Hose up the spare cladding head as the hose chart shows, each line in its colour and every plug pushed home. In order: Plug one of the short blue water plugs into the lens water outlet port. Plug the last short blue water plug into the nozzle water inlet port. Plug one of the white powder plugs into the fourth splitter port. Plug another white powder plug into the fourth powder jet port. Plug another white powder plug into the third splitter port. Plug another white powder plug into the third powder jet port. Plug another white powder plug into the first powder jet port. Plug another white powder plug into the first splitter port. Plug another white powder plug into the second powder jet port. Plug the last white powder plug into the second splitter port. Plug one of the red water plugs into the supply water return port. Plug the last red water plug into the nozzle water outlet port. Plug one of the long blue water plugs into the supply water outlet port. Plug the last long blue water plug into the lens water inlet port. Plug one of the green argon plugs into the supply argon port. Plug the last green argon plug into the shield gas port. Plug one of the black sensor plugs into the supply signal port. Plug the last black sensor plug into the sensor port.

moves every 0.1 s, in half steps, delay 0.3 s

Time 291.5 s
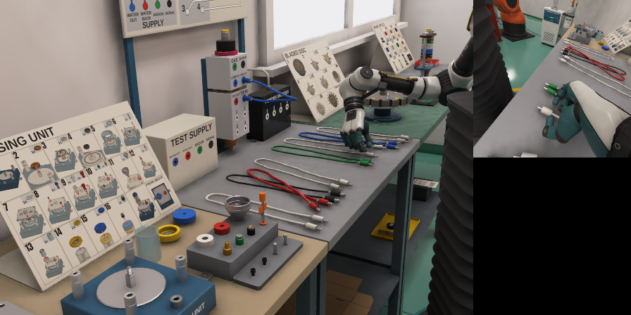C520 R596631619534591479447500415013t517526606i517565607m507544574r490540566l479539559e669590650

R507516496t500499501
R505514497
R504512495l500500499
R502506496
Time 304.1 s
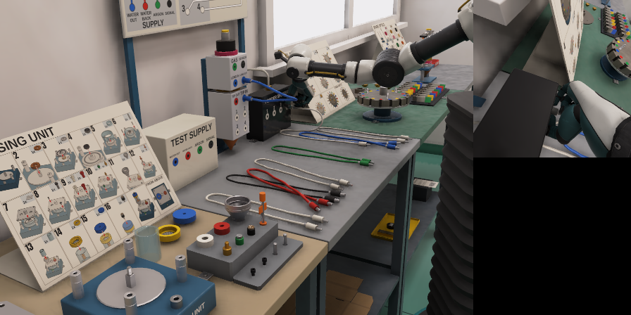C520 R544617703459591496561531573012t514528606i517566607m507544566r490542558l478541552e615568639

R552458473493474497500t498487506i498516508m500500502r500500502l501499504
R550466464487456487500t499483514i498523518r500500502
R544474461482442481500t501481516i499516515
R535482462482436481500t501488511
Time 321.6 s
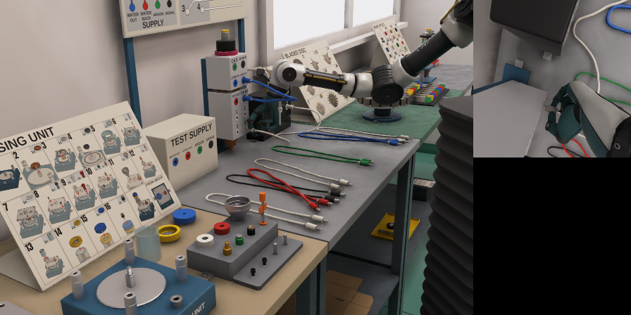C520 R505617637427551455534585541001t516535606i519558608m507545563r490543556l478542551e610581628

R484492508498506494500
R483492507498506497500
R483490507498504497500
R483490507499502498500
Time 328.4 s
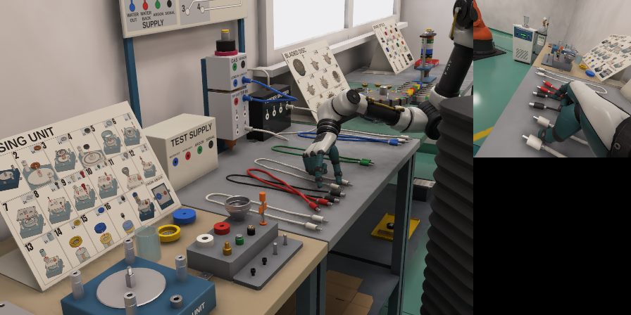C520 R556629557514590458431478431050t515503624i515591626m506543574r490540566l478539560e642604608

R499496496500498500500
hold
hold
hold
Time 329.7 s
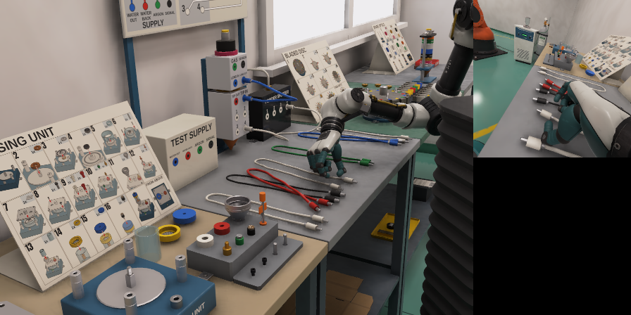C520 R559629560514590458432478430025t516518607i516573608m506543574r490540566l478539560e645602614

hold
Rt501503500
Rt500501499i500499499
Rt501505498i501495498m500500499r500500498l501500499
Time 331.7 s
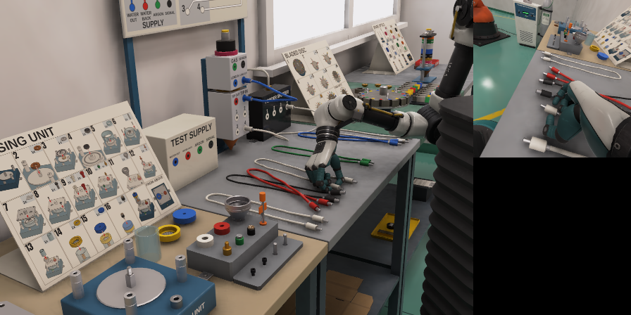C520 R560636558529592472430500429010t517529606i517566608m506543574r490540566l479539560e639605600

R502498499t500502500i501495500
Rt500501500i500499499
Rt501508496i501491495m500500498r500500499l500500499
Rt502517490i503482489m500500497r500500497l500500497
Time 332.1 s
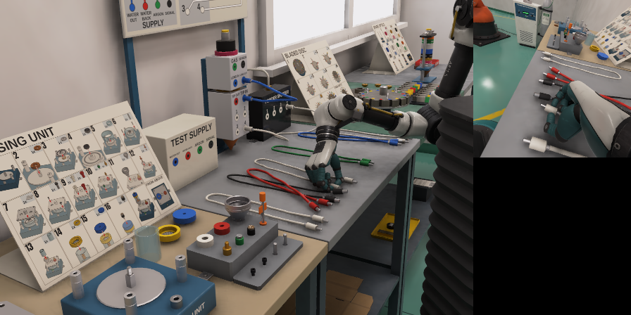C520 R560636558529591472430500429005t517532606i518560609m506543574r490540566l479539560e639605600

Rt503523485i505478484m500500497
Ri505478485m500500497r500500497l501500497
Rt503522486m500500497r500500497l501501498
Ri505477484m500500497r500500497l501501498
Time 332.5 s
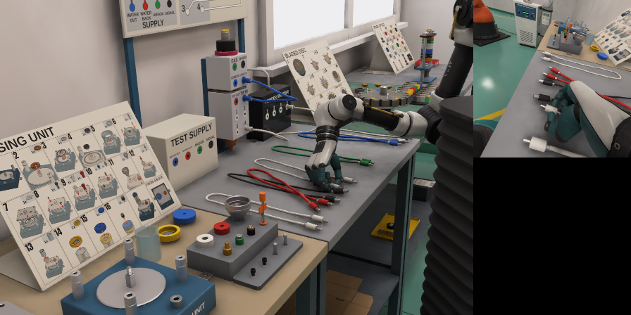C520 R560636558529591472430500429002t517534606i519558608m507543572r490540564l479539558e639605600

Rt503522485m500500497r500500497l500500498
R500494500
R500470500500498500500t504523485i506476483m500500497r500501497l500500498
R499442503500500500500
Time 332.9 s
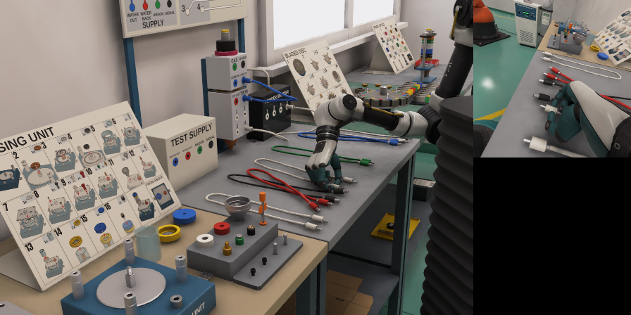C520 R560636558529591472430500429001t517535606i518558608m507544568r490540561l479540555e639605600

R500424514505514497500t504523484m500500497l500501498
R506422530512530492500m500501498r499501498
R510438547515546490500
R513460559517556489500
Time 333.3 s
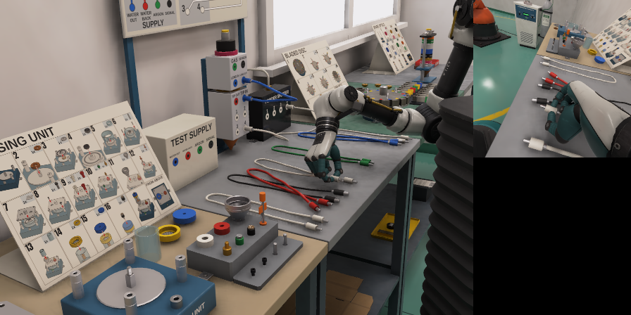C520 R559630559529592472430500428001t517535606i518558609m507544565r491541558l479540553e638605601

R512474564518562491500i506476482m500501499r500502499l500501499
R512478564516564492500
R513482566513566491500
R514486568512566492500
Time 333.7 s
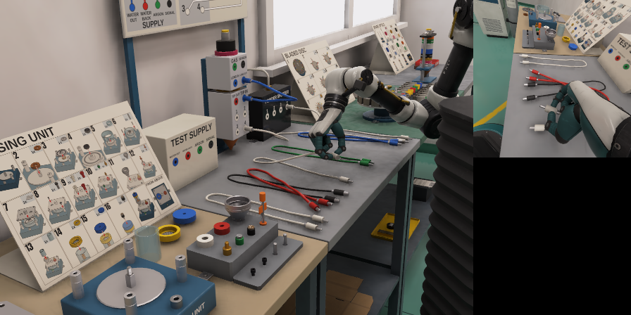C520 R561617571525593472409513460001t517535606i518558609m507545563r490542556l478541552e640603609

R514490568511564495500
R512490569509566496500
R511492570509566496500
R509494571511566498500
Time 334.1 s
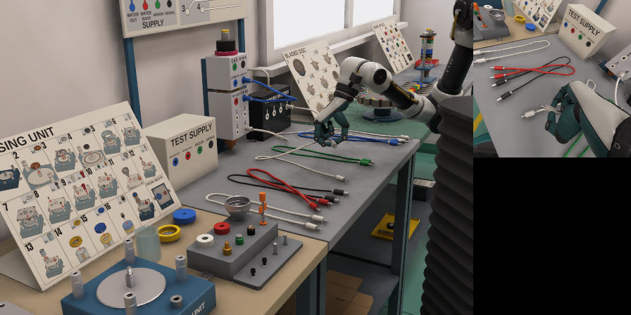C520 R563614585516594470402520509002t517535606i518558609m507545562r490543556l478542551e647602616

R509496574511568502500
R505494576511566505500
R500496579512564507500
R495496583513562508500
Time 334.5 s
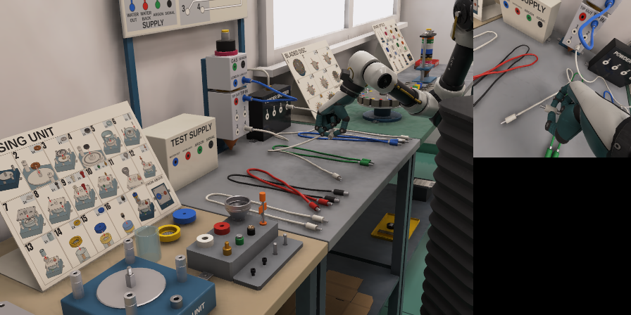C520 R565613599505596471416520551002t517535606i518558609m507545562r490543556l478542551e652599623

R491496588516562509500
R489494592517560510500
R486494591517558510500
R486496594518556512500
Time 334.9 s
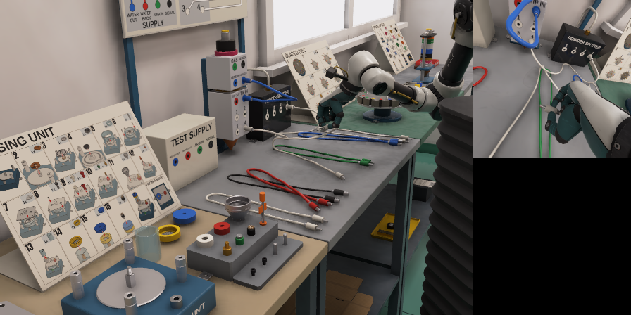C520 R564612620485597482454509589002t517535606i518558609m507545562r490543556l478542551e653595630

R485500597519554511500
R486504598520552508500
R488510600520548508500
R489514602519546507500
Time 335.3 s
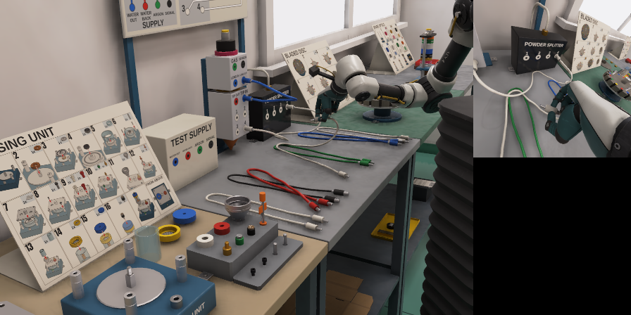C520 R560611642473596504496495600002t517535606i518558609m507545562r490543556l478542551e649591636

R489518602515544504500
R485518597514540503500
R480516585511532502500
R476512569506524501500
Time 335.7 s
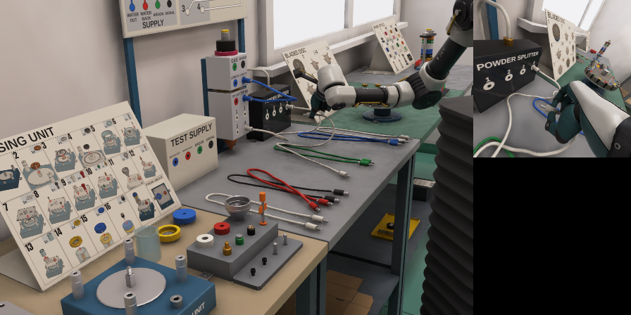C520 R558614665474593526532483593002t517535606i518558609m507545562r490543556l478542551e642588638

R473504542503512501500
R473498518
R485498503
hold
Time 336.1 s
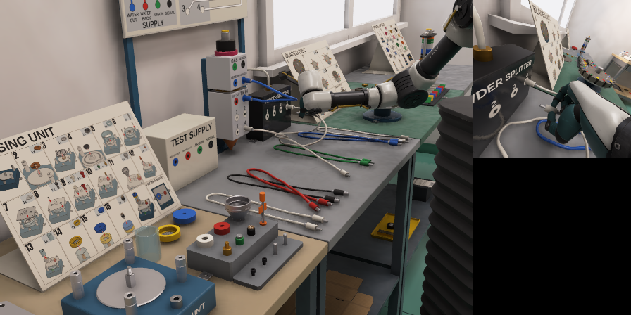C520 R553617683480591537552478582002t517535606i518558609m507545562r490543556l478542551e631587636

hold
hold
R485494510498506497500
R468494521497510492500
R463494520
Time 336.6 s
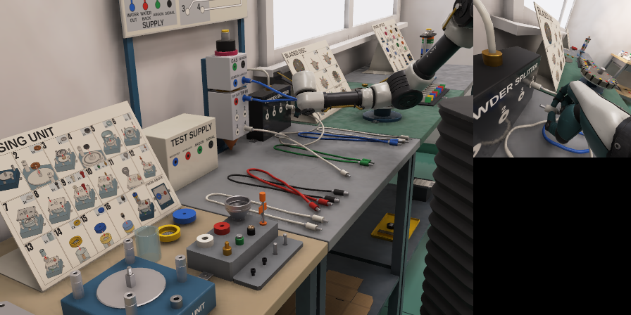C520 R550618685480590538552478582002t517535606i518558609m507545562r490543556l478542551e627587634

R468494517499502498500
R479494512
R488494508
R492494506
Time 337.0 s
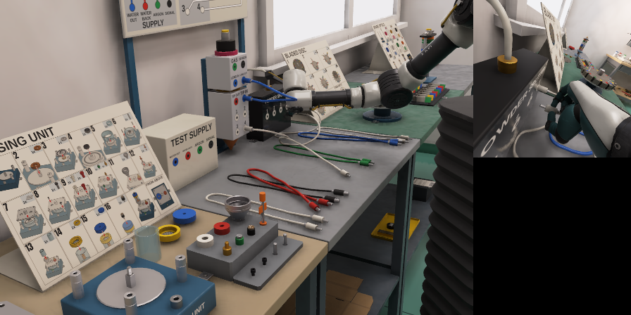C520 R545617688485592537555477580002t517535606i518558609m507545562r490543556l478542551e617584630

R493494504
R492496503
R491494504
hold
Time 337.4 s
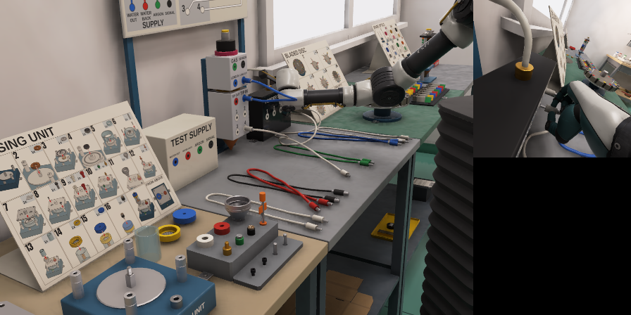C520 R541617691485592537556477580002t517535606i518558609m507545562r490543556l478542551e611582628

hold
hold
R494498502
R497500499
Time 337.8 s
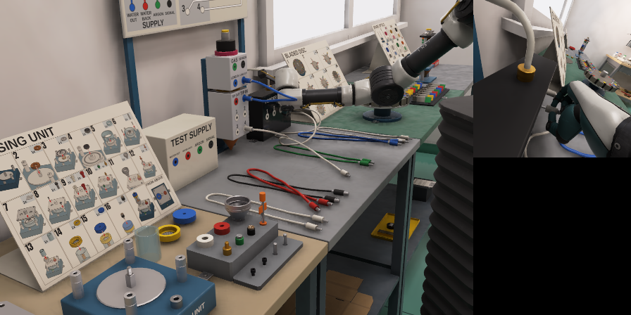C520 R541617691485592537556477580001t516535606i518558609m507545562r490543556l478542551e610581627

R501502497
R499500496
R497496495
R496492493
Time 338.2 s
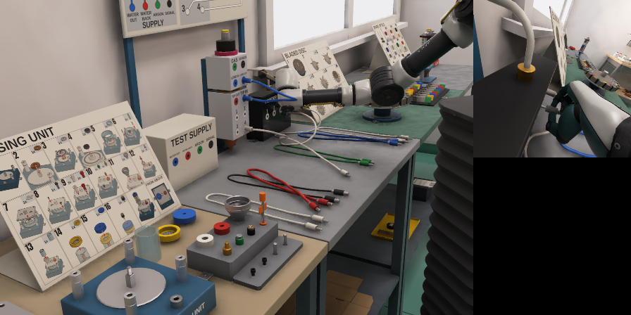C520 R541617691485592537556477580001t516535606i518558609m507545562r490543556l478542551e610582627

R497490495
R498490497
R500488500
R502490503
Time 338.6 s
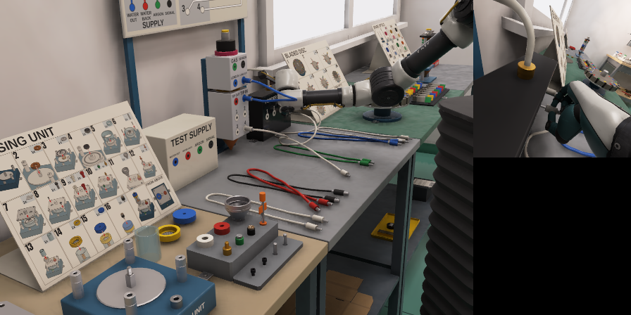C520 R540617690485592537556477580001t516535606i518558609m507545562r490543556l478542551e610582627

R503492505
R505496504
R505496504
R503498505
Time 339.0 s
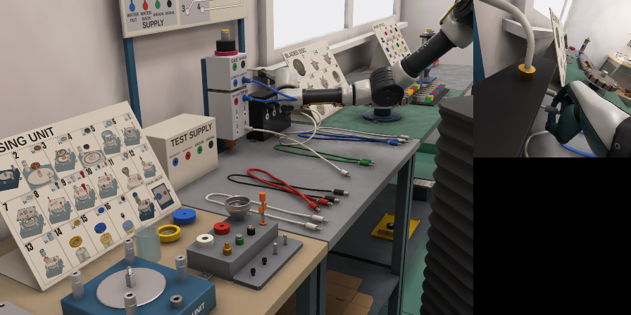C520 R540616691485592537555477580002t517535606i518558609m507545562r490543556l478542551e611582627

R503502505
R504504502
R503504501
R501504497
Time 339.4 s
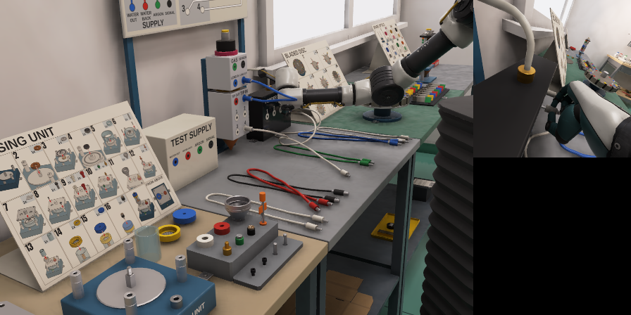C520 R540616691485592537555477580002t516535606i518557609m507545562r490543556l478542551e611582628

R501500497
R501496497
R501492497
hold
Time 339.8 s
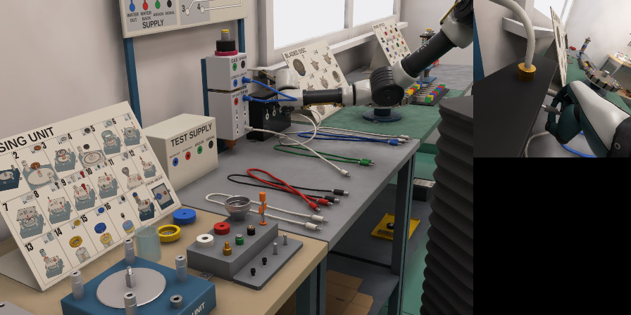C520 R540617691484592537555477580002t517535606i518557609m507545562r490543556l478542551e611582627

R502494499
hold
hold
R497496502
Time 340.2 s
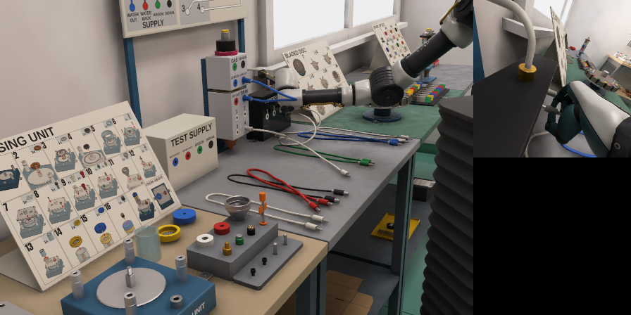C520 R540617691485592537555477580002t517535606i518557609m507545562r490543556l478542551e610582627

R493496504
hold
hold
hold
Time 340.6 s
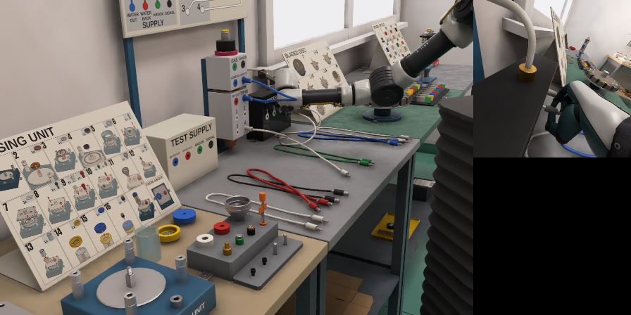C520 R540617691485592537556477580002t516535606i518557609m507545562r490543556l478542551e610581627

R496494501501506502500
R489494502502510503500
R488494503502512503500
R486496504502510503500
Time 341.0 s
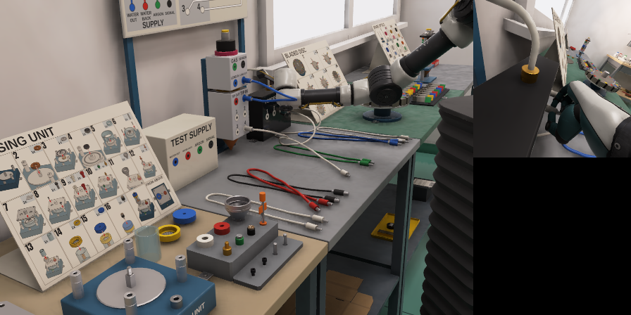C520 R539617692485592537556477580002t516535606i518557609m507545562r490543556l478542551e609581627

R484496506501508502500
R484496506501508502500
R488496503501506502500
R485496503502504503500
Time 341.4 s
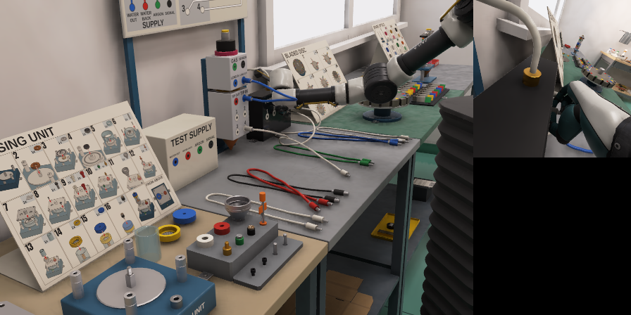C520 R538617692486591539562477575002t515535606i518557609m507545562r490543556l478542551e604578624

hold
hold
hold
R496496501497490499500t504512493i503486492
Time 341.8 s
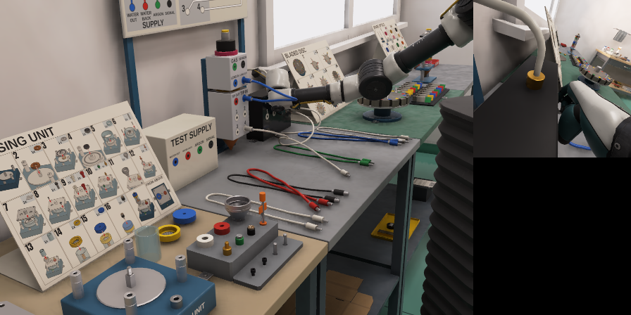C520 R537617693488591541566477571001t513535606i518558609m507545562r490543556l478542551e599575621

R502496499496482498500t500499500i500499500
R505496497498482497500t500498500i500502500
R505496497498488497500t499495501i499504500
R503494498499502498500t500491501i499509499m500499503r500499502l500499501
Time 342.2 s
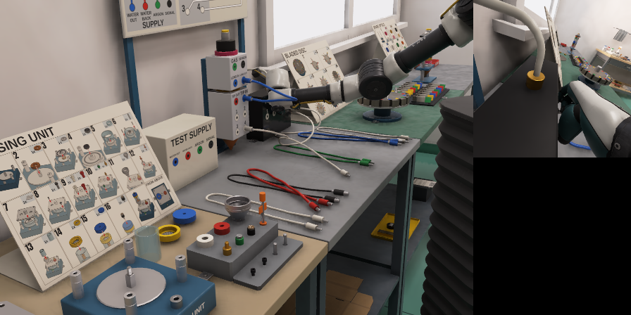C520 R537617693487591540565477573001t513535606i518558609m507545562r490543556l478542551e601576622

R500490500501516502500t502491501i499509499m500499506r500496503l500500503
R502482496501506502500t504497500i500504499r500499505l500499503
R509472489499490498500m500500506r500499504l501498506
R526460478498486497500m500500505r500501505
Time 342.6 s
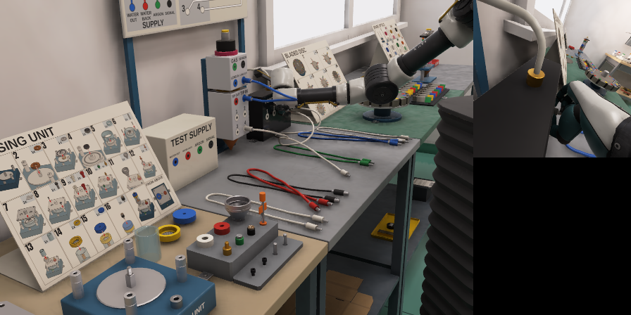C520 R538617693485592538559477578010t513530607i518563609m507545563r490543556l478542551e605579625

R540452466495488496500i500499500m500499505r500499505l500500503
R535456467481478493500l500500502
R523466470467464486500r500500502
R514476464465454480500r500500501
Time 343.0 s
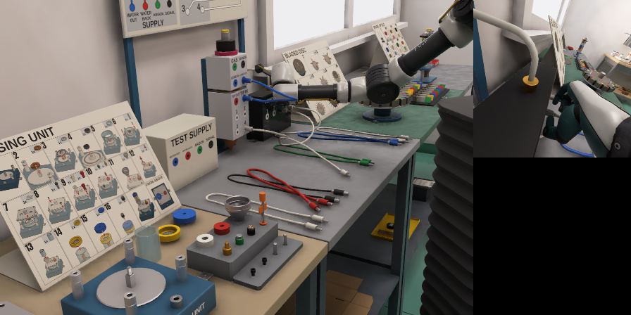C520 R539611690485592537557478579014t517526607i517567608m507544571r490541562l478539557e609580628

R510484454468448478500
R509490446472444476500
R508494440474440476500
R506496433478438478500
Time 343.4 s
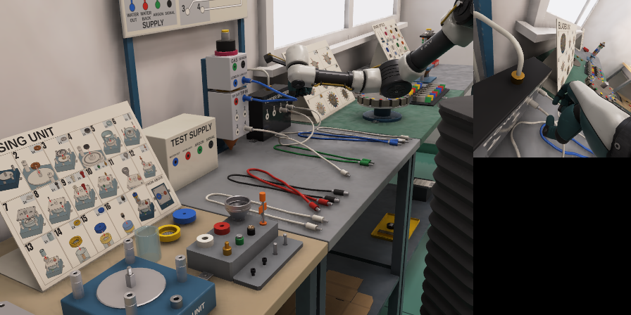C520 R545605682487598516534490593013t517527607i517567608m507543574r490540566l478540559e621578640

R508498430479438480500
R510500428481438482500
R510500428482440483500
R507500442487452487500
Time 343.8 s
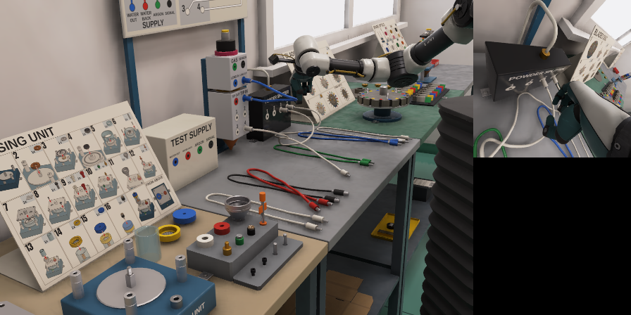C520 R547604669503600495490505599013t517527607i517567608m507543574r490540566l478539559e628572649

R505498461490468492500
R503498479493484497500
hold
hold
